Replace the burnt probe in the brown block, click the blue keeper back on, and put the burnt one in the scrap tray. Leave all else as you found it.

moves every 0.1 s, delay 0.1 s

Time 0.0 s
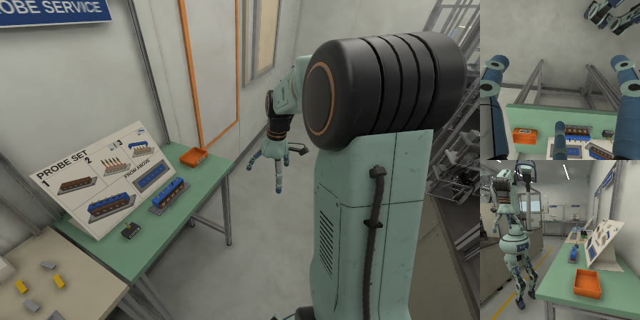C538 R525613377500600500423500437142t500418647i571541647m429541647e529517297

hold
B502498503
B506494509
B511488518
B517481527
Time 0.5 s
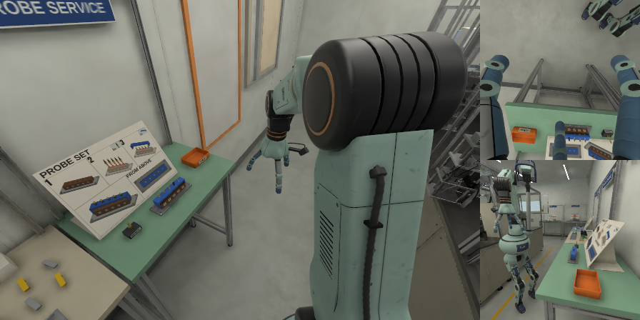C538 R526613377500600500423500437142t500418647i571541647m429541647e529516298

B522476535
B527472541
B530470546
B531468549
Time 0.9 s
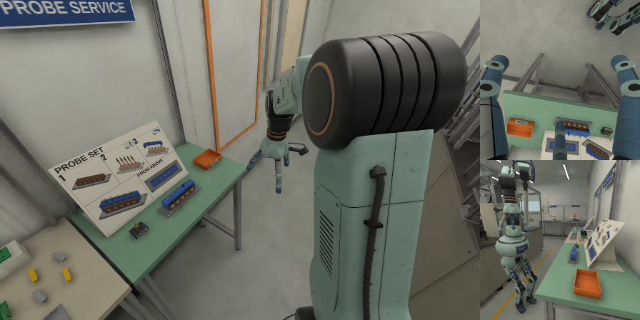C538 R525613377500600500423500437142t500418647i571541647m429541647e529517298

B532467550
B532467549
B530469547
B527472543
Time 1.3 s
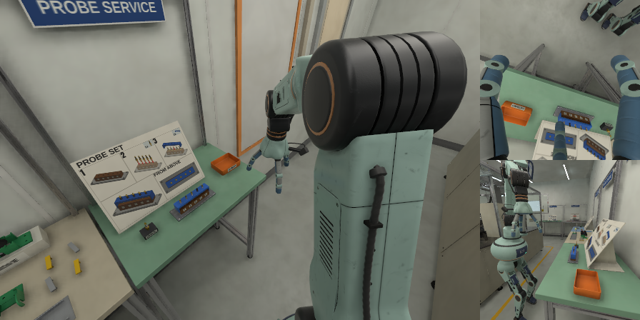C538 R525614377500600500423500437142t500418647i571541647m429541647e529517297

B524475538
B519480530
B514485523
B509491514
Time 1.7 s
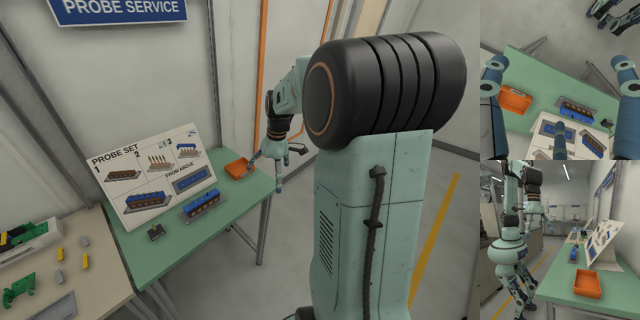C538 R525614377500600500423500437142t500418647i571541647m429541647e529517297

B503497505
hold
hold
hold
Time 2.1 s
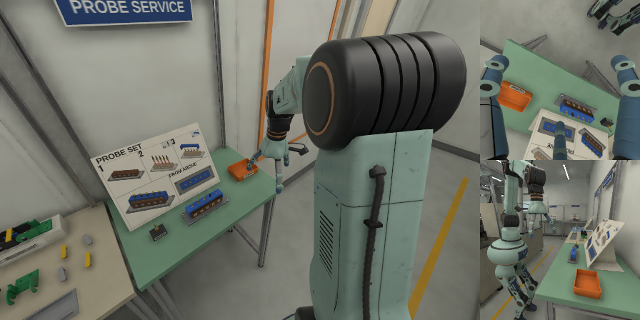C538 R525613377500600500423500437142t500418647i571541647m429541647e529517298

hold
hold
hold
R499500500500501500500t500501500i499500500m501500500
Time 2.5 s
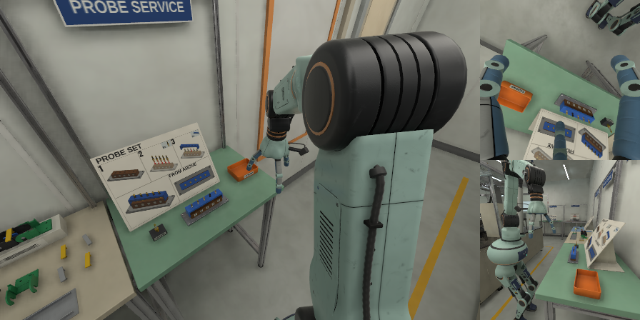C538 R525613377500600500423500437142t500418647i571541647m429541647e529517297

R491503501500506500500t500512500i490494500m510494500
R483507502500512499500
R477509502500515499500t500511499i491495499m509495499
R474509503500517499500t500507499i491495499m509495499
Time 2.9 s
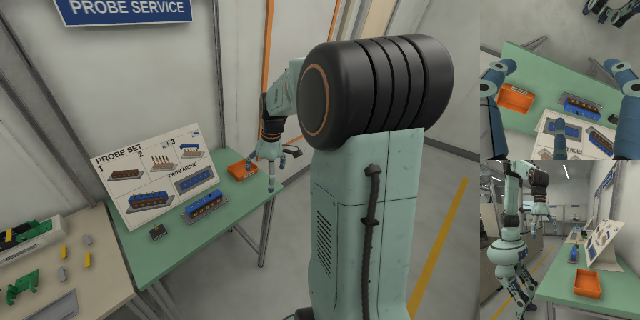C538 R519616378501600500414501449124t500430647i561535647m439535647e527517299

R474510503500518500500t500506500i490495500m510495500
R475510503500517500500t500505500i490494500m510494500
R474510503500518499500t500506500i489494500m511494500
R474510503500518499500t500507500i490494500m510494500
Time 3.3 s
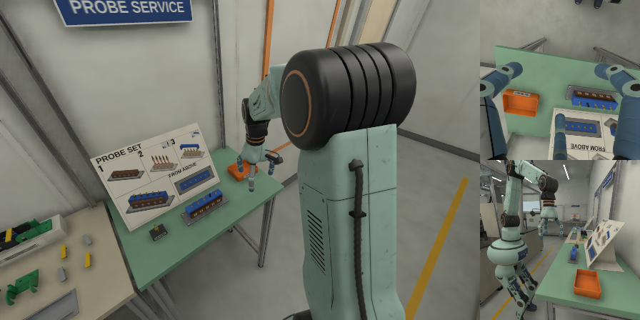C538 R508620379502600499403502474101t500438646i549529647m451529647e523520303

R474509502500518500500t500508500i490494500m510494500
R475509502500517500500t500508500i490494500m510494500
R475509503500517500500t500508500i490494500m510494500
R475510503500518499500t500509500i496497500m504497500
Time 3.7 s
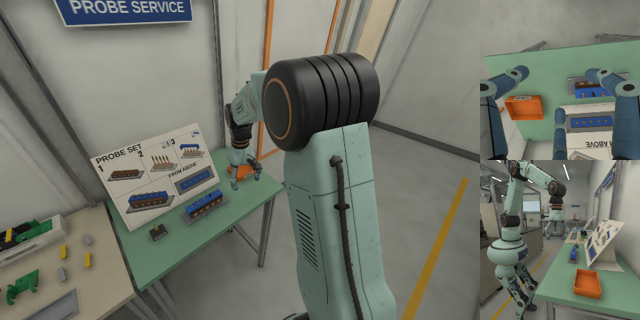C538 R497624380503600498400503501077t500447646i537522647m463522647e519523307

R475510503500518499500t500510500i496497500m504497500
R474510503500517500500t500512500i497498500m503498500
R474510503500517500500t500502500i496498499m504498499
R475510503500517499500t500509498i485492496m515492496
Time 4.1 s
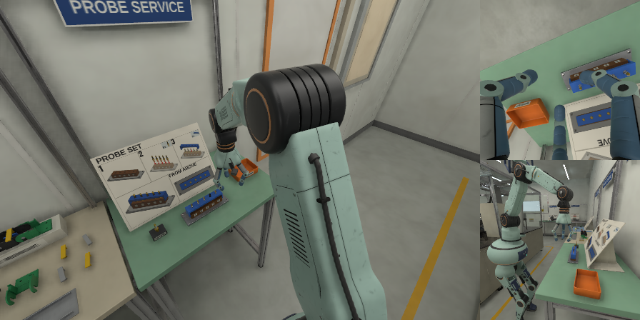C538 R485628382504600497404505527062t500459647i533519647m467519647e513527312

R475510502500518499500t500503499i497498499m503498499
R475509503501518500500t500512498i489494497m511494497
R475509503501517500500t500501501i506504502m494504502
R475510503500517500500
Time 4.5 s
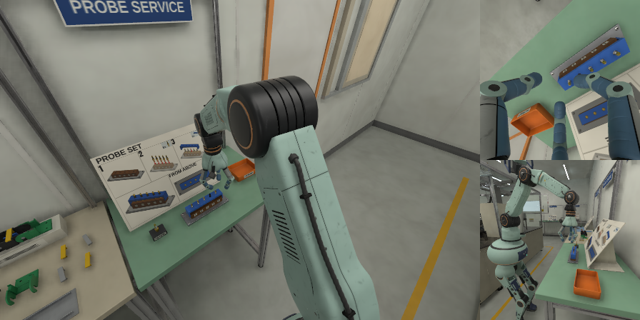C538 R474633383505600496415506552044t500467645i524514644m476514644e507532316

R474510503500518500500
R474510503500518499500i504502501m496502501
R477509502500516499500
R481508502500513500500
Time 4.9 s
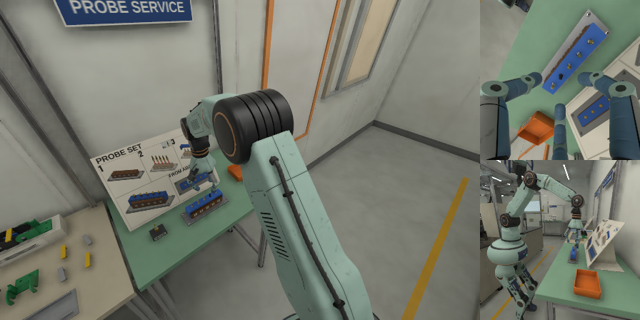C538 R463637384505600495431507572057t500464646i532518647m468518647e501538320

R488504501500508500500
hold
R500500500
hold
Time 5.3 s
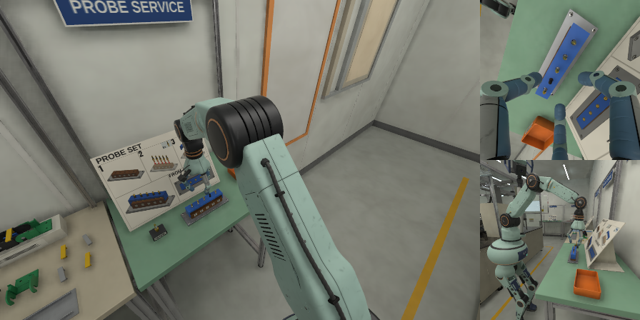C538 R460638384505600494437508577057t500464646i532518647m468518647e500540321

R500501500
R500507498
R499515496500499501500
R499520496
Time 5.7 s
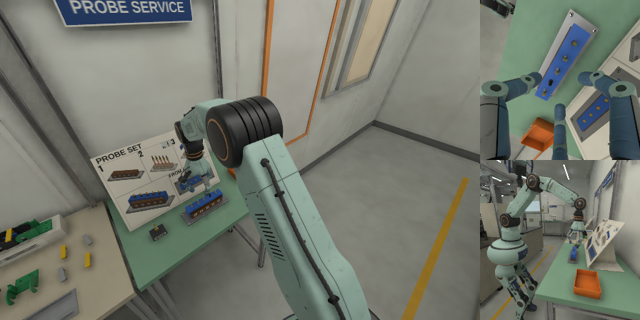C538 R460641383504600494436507577057t500464646i532518647m468518647e499540321

R500521498
R501522499
R500521500
R500517500
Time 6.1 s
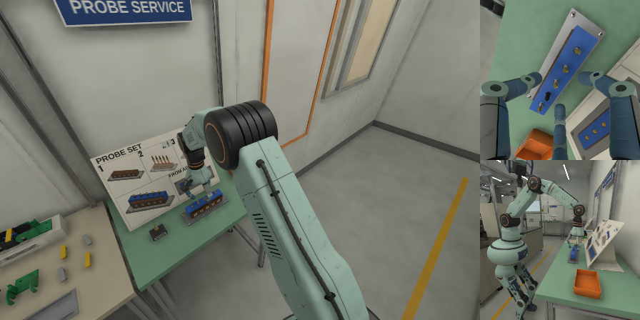C538 R460651383504600494436507577057t500464646i532518647m468518647e498544324

R500512500
R500506500
hold
hold
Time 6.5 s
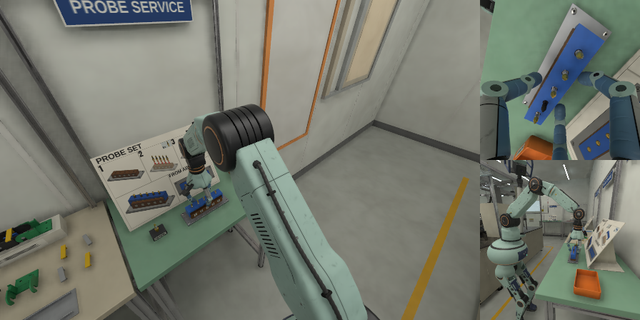C538 R460654383504600494436507577057t500464646i532518647m468518647e497545325

Rt500505500i495497500m505497500
Rt500511500i490494500m510494500
Rt500511500i489494500m511494500
Rt500508500i490494500m510494500
Rt500505498i494496497m506496497
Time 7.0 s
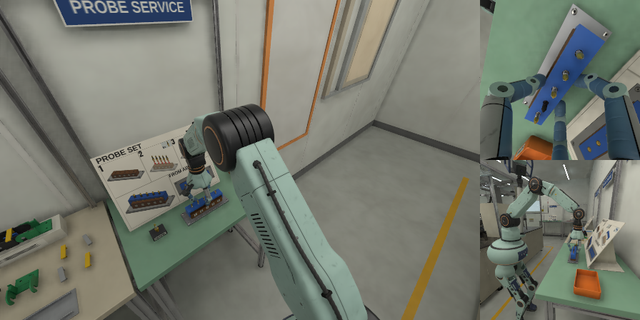C538 R460654383504600494436507577041t500470647i524515648m476515648e497545325

Rt500515493i484489491m515489491
Rt500523488i476484483m524484483
Rt500524489i478484486m522484486
Rt500527488i482483488m518483488
